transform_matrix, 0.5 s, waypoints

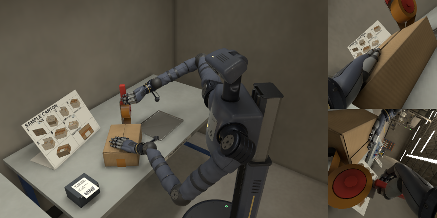R 554 -413 247, 95 -10 -28, 11 99 2, 16, tips 11 27 124, 20 57 125, 4 59 125, -13 59 122, -28 59 110. L 552 -182 46, 38 -29 -88, -72 51 -47, 28, tips 48 -106 74, 27 -144 96, 5 -154 101, -18 -146 97, -40 -123 85. Base. Camera 375 1009 1088, -3 -84 -54, -100 5 -2
right matrix: -0.278 0.108 0.954 0.554 0.048 0.994 -0.098 -0.413 -0.959 0.018 -0.282 0.247; gripper: 0.016; thumb: 0.011 0.027 0.124; index: 0.020 0.057 0.125; middle: 0.004 0.059 0.125; ring: -0.013 0.059 0.122; little: -0.028 0.059 0.110
left matrix: -0.587 -0.715 0.379 0.552 -0.809 0.514 -0.285 -0.182 0.010 -0.474 -0.880 0.046; gripper: 0.028; thumb: 0.048 -0.106 0.074; index: 0.027 -0.144 0.096; middle: 0.005 -0.154 0.101; ring: -0.018 -0.146 0.097; little: -0.040 -0.123 0.085
base: 0.000 0.000 0.000

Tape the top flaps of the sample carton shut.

right matrix: -0.236 0.182 0.954 0.556 0.327 0.940 -0.098 -0.405 -0.915 0.289 -0.282 0.255; gripper: 0.001; thumb: 0.015 0.067 0.107; index: 0.020 0.046 0.121; middle: 0.005 0.053 0.124; ring: -0.012 0.052 0.119; little: -0.027 0.055 0.109
left matrix: -0.588 -0.723 0.363 0.551 -0.809 0.524 -0.267 -0.180 0.003 -0.450 -0.893 0.037; gripper: 0.027; thumb: 0.048 -0.106 0.075; index: 0.027 -0.140 0.100; middle: 0.004 -0.153 0.102; ring: -0.018 -0.144 0.099; little: -0.040 -0.122 0.085
